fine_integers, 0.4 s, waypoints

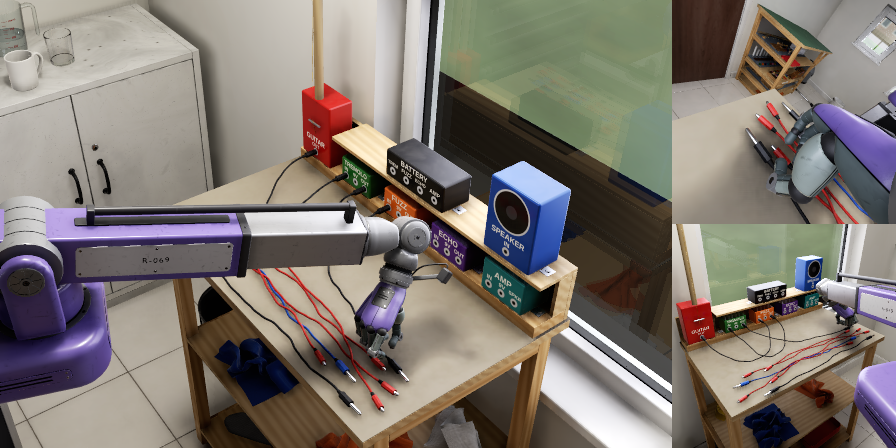R 641 -105 868, 1 -13 -99, -78 -62 7, 8, tips 17 29 104, 18 67 105, 6 36 86, -8 31 78, -18 32 70. Base. Camera 227 -1182 2053, 22 76 -61, 96 -28 0
64118,-10498,86768,27258,-13198,953,776,1727,2871,10429,1781,6674,10512,627,3619,8648,-826,3131,7812,-1825,3250,7038,0,0,0

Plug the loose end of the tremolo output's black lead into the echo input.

64325,-10478,86405,26650,-14300,882,811,1710,2792,10357,1710,6663,10497,627,3554,8600,-826,3119,7772,-1758,3209,7002,17,9,0
